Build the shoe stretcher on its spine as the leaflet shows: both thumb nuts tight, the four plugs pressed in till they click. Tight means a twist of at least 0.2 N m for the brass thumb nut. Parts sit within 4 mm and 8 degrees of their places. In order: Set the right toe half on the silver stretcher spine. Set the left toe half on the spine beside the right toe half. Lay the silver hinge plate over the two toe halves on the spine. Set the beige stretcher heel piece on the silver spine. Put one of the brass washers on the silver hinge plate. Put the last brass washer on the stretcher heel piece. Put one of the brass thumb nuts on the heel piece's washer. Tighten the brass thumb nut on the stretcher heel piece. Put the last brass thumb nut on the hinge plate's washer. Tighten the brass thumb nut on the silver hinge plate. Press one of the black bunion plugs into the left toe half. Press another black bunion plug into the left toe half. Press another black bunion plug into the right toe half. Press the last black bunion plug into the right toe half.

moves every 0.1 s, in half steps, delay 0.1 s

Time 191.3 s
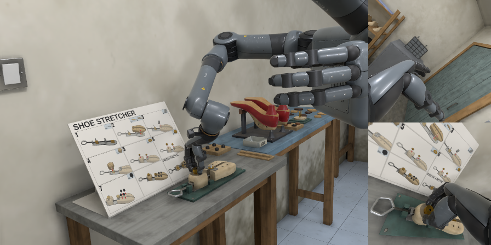C512 R505597519501600501446500584021t517528623i525566625m506566625r487540567e539501566 L536506370411505545545499589096t517513622i529394623m506393625r482393621e551456426

Rt501513496i500497498m500495497r500500498
Rt503527489i499490496m500489493r500500497
Rt502524490i499490497
Rt502525491i499487497m500485494r500500497
R500498500t502524491i499487496r500500497
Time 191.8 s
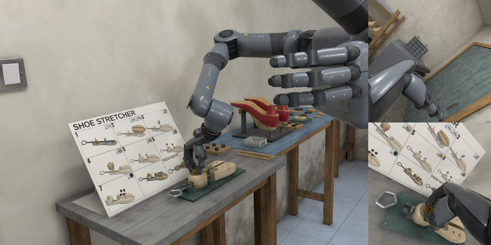C512 R505597518501600501438500579017t517532622i525565624m506566624r487540564e540499568 L536506370411505545545499589096t517513622i529394623m506393625r482393621e551456426

hold
Rr500500497
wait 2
Rr500501498
R501498498
hold
Rr500501498
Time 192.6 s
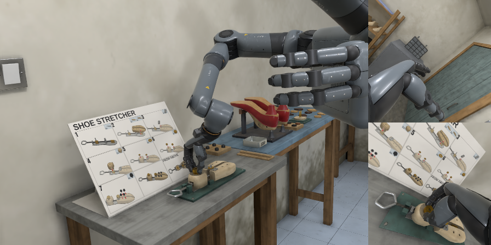C512 R505597518501600501438500579016t517531623i525564624m506565624r487541558e540499567 L536506370411505545545499589096t517513622i529394623m506393625r482393621e551456426

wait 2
R500498500500510500500
R500498500500530500500
R500498500500554500500
R499498502500572500500
R499498502500572500500t504527489m500484493r500501500
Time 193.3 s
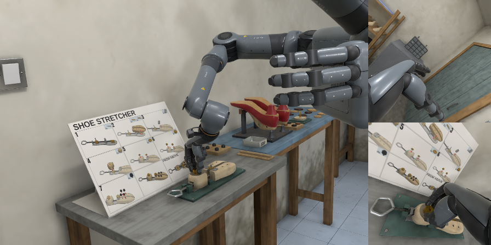C512 R505597518501600501457499590016t516531623i525564624m506565624r487542556e538501565 L536506370411505545545499589096t517513622i529394623m506393625r482393621e551456426

R500498500500562500500t505530487i499486495m500482492
R500498500500552500500m500483492
R500498500500546500500t505524490i499489496m500485493
R502498501500544500500
R502498501499544502500t506525491
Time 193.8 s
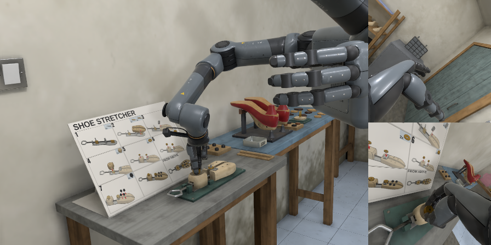C512 R504597519501600501513499599016t515532623i525563624m506565624r486543556e536509560 L536506370411505545545499589096t517513622i529394623m506393625r482393621e551456426

R502498501499544502500t507529488i499487496m500483493
R502498501500546500500t507532486i499485495m500482492
R502498501500546500500t508536483i499483494m500480490
R502498501500544500500
R502498501500544500500
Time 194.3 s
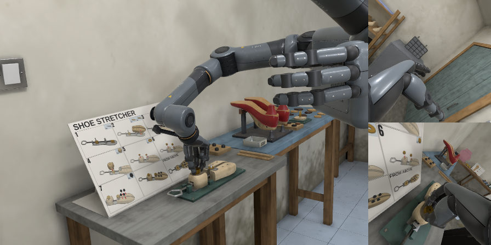C512 R504597519500600501553499585016t514532622i525563624m506565624r486543556e536513559 L536506370411505545545499589096t517513622i529394623m506393625r482393621e551456426

R502498501500546500500
R503498499499546502500
R503498499499544502500t511536482
R500498500498544499500
R500500500498546499500
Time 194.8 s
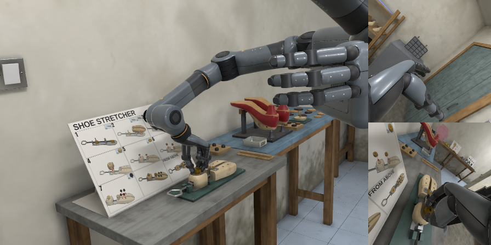C512 R504597519500600502583499556015t512532622i525562624m506565624r486543556e537517560 L536506370411505545545499589096t517513622i529394623m506393625r482393621e551456426

R500498500500540500500
R503498499500528500500t513536482m500479490
R501498498499518502500
R501498498499516502500
R501498498500516500500t515536482i499485494
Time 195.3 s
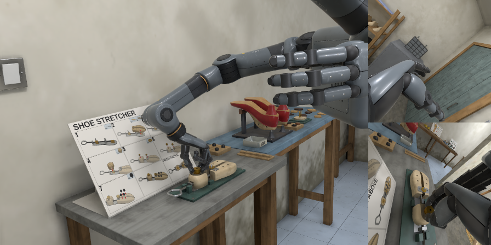C512 R504597520501600501596499529015t512532622i525562624m506565624r486543556e539520563 L536506370411505545545499589096t517513622i529394623m506393625r482393621e551456426

R500500500500496500500
hold
hold
hold
hold
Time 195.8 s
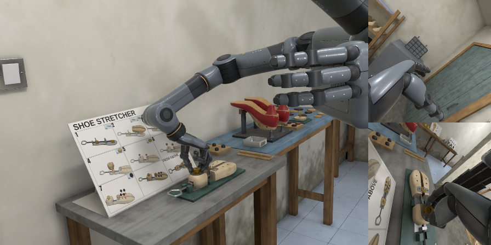C512 R504597520501600501596499529016t515532623i525563624m506565624r486543556e539520563 L536506370411505545545499589096t517513622i529394623m506393625r482393621e551456426

Rt510527489i499489496m500485493
R501498498t503508498i500497499m500495498
Rt500499500i500501500m500501500
Rt500499500i500501500m500501500
Rt501499500i500502500m500501500
R501498498t501499500i500502500m500502500
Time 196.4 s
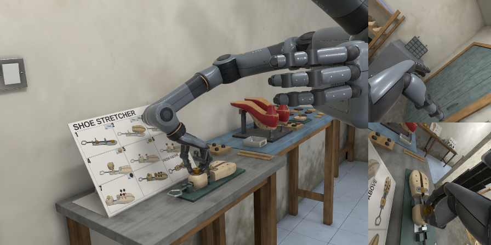C512 R504597520501600501596499529021t514528623i525565624m506567625r486543556e539520563 L536506370411505545545499589096t517513622i529394623m506393625r482393621e551456426

Rt501493500i501506500m500506500r500499502
Rt502489500i501511500m500508500r500498506
Rt502491500i501509500m500505500r500497507
Rt501496500i500503500r500498506
Rr500499505
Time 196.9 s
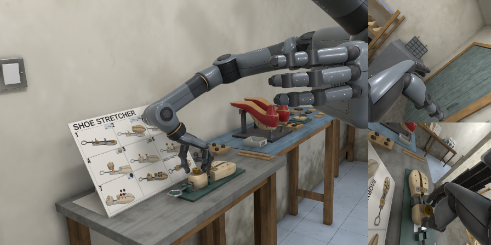C512 R504596519501600501596499528040t516519623i526576624m506574625r487540562e539520563 L536506370411505545545499589096t517513622i529394623m506393625r482393621e551456426

Rr500500503
R500496500
R500484500t501501501
R502472501500498500500r500500501
R502462501500492500500
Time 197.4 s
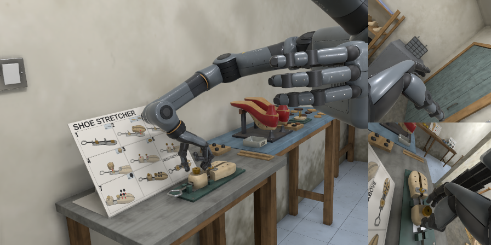C512 R504594519500600501596499528038t517519624i526574624m506574625r487540566e539519563 L536506370411505545545499589096t517513622i529394623m506393625r482393621e551456426

R502460501500484500500e497468503
R501470503500482500500e497466501
R504482506500482500500e497474501
R509488519500474500500
R515490535502462501500
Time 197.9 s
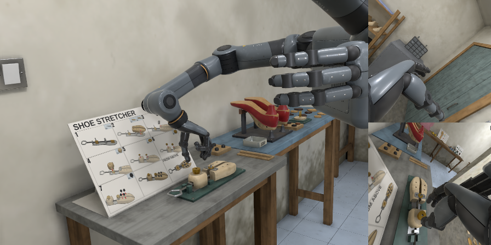C512 R505587521500600501590500543038t517520624i526574624m506574625r487540567e538512564 L536506370411505545545499589096t517513622i529394623m506393625r482393621e551456426

R525494552501450503500
R533498564501442503500
R535502571502440501500
R532504573502438501500
R525506574503438499500
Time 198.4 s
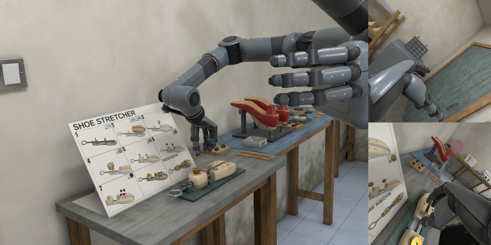C512 R513586537498600501558501582038t517520624i526574624m506574625r487540567e545504575 L536506370411505545545499589096t517513622i529394623m506393625r482393621e551456426

R516506570503438499500
R506508568504438502500
R495508567504438502500i500499501m500499500
R484508567503438499500
R476510566503440499500e552476531
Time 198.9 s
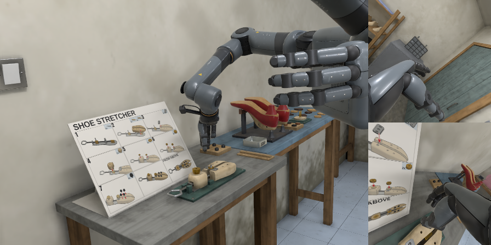C512 R515588556497600501502499600037t517520624i526574625m506574625r487540567e559497589 L536506370411505545545499589096t517513622i529394623m506393625r482393621e551456426

R464512563503438499500
R457512560501438498500
R450512561501438498500
R445512561500438500500
R444514559500438500500
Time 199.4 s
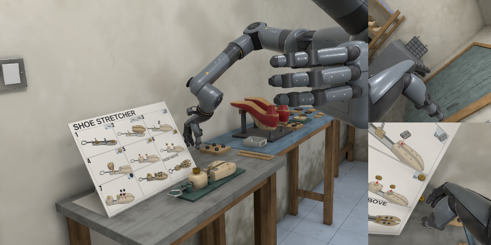C512 R504591572499600501445499584037t517520624i526573625m506573625r487540567e573492597 L536506370411505545545499589096t517513622i529394623m506393625r482393621e551456426

R448518554500440500500
R460522544500446500500
R469524532499454502500
R481524520499466502500
R490518509497478501500
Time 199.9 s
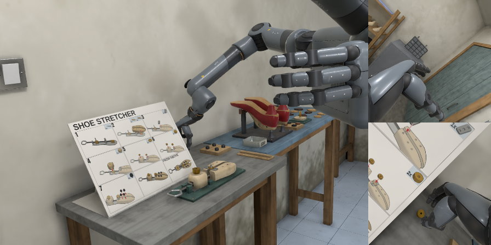C512 R493597584500600501411500546037t517520624i526573625m506573625r487540567e579493599 L536506370411505545545499589096t517513622i529394623m506393625r482393621e551456426

R497510503
R500504500500498500500
hold
hold
hold
R499524502
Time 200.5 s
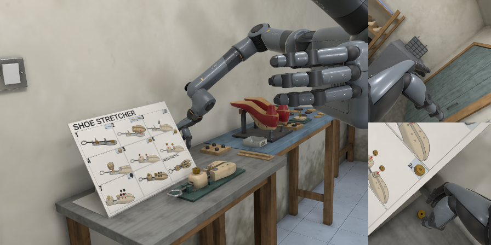C512 R492599585500600500408500540037t517520624i526573625m506573625r487540567e578494599 L536506370411505545545499589096t517513622i529394623m506393625r482393621e551456426

R499550502e471518492
R500554500e469522491
R498544499e477518492
R500526500e487510494
hold
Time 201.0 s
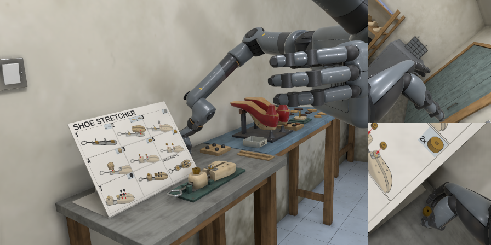C512 R492610585501600500408501540037t517520624i526573625m506573625r487540567e572498597 L536506370411505545545499589096t517513622i529394623m506393625r482393621e551455426

hold
Rt500504500i500496500m500497500
Rt500510500i499490500m500491500
Rt500505500i500496500m500496500
Rt501512497i499493498m500494498r500500499
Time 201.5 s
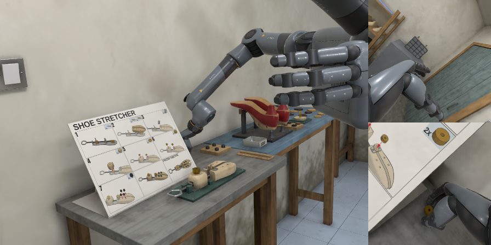C512 R492611585500600500408500540030t517523624i526570625m506570625r487540567e572499597 L536506370411505545545499589096t517513622i529394623m506393625r482393621e551456426

Rt502525491i499487495m500488495r500500497
Rt504537484i498480493m500482492
Rt504536483i498480493m500481492r500500497
Rr500500497
Rr500500497
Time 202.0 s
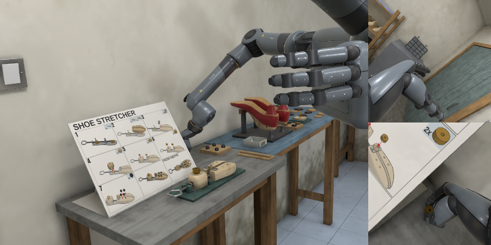C512 R492611585500600500408500540016t517532622i525563624m506566624r487540564e572499597 L536506370411505545545499589096t517513622i529394623m506393625r482393621e551456426

Rt505534484i499482494r500500497
Rt505532485i499483494r500500497
R500494500t505530487i499485495m500483493
R500466500t504528488m500484493r500501497
R504432502500496500500t504526489i499487495m500485494
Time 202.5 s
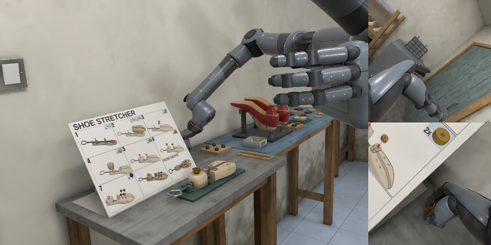C512 R492610585500600500408500540015t517532623i525563624m506566624r487540559e572498597 L536506370411505545545499589096t517513622i529394623m506393625r482393621e551456426

R515406500500490500500t503525490m500486494
R535400500500486500500t503524491i499488496r500501499
R572426500500484500500t503523491m500487495
R601460493500484500500r500502499
R599484462498482499500
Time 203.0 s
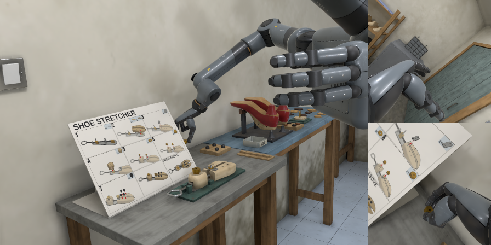C512 R500589585500600501405500531016t517532623i525563624m506566624r487542557e591489601 L536506370411505545545499589096t517513622i529394623m506393625r482393621e551456426

R580496426498480499500t503524490m500486494
R553502397499482497500
R529506382499484497500t504525490i499487495m500485494
R512508377501484498500
R504508380500484500500
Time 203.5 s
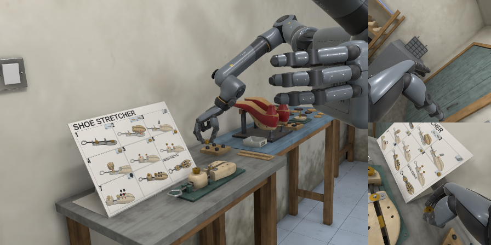C512 R519587564500600500401500515016t517532623i525563624m506566624r486543556e602487602 L536506370411505545545499589096t517513622i529394623m506393625r482393621e551456426

R503508382498486499500e407504488
R504514390498486499500t503526489
R502524418500488500500i499486495
R502532451500492500500
R500520480500494500500t502527489
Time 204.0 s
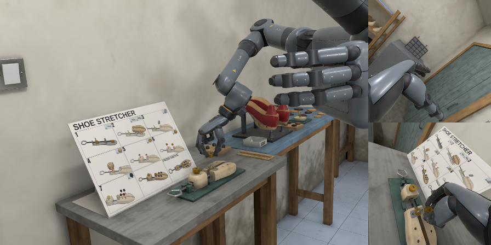C512 R520591535500600500400500502016t518532623i525563624m506565624r486543556e578490598 L536506370411505545545499589096t517513622i529394623m506393625r482393621e551456426

R502506496
hold
hold
R500500500
hold
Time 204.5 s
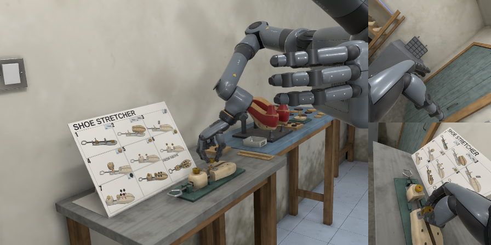C512 R520594532500600500400500500016t517532623i525563624m506565624r486543556e575492597 L536506370411505545545499589096t517513622i529394623m506393625r482393621e551456426

hold
Rt503526490i499487496
hold
hold
hold
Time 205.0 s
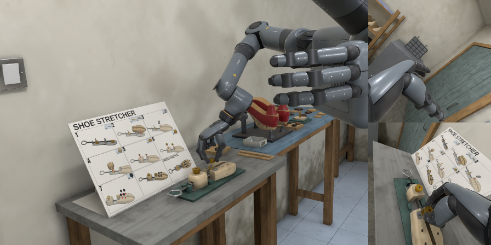C512 R520594533500600500400500500016t517532623i525563624m506565624r486543556e575492597 L536506370411505545545499589096t517513622i529394623m506393625r482393621e551456426

R499502502502500501500
R497506501504500502500t503525491i499488496m500486494
R497508501
R500508500
R500508500t503524491
